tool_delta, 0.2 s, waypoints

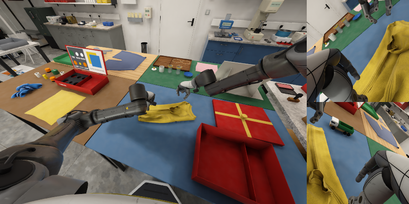R 209 515 557, 2 100 3, -71 -1 70, 21, tips 14 25 134, 17 76 135, 7 47 80, -11 43 72. L -23 520 462, -3 100 2, -39 1 -92, 23, tips 14 -23 135, 16 -77 136, 7 -47 80, -11 -44 71. Base. Head 9 46. Camera 626, 0 72 69, 100 0 0

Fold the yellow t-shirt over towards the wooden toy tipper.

R493495501500498488499t501500500i500500500m500500500r500500500 L529493498501499514499t500500500i500500500m500500500r500500500 B500500500 E500500
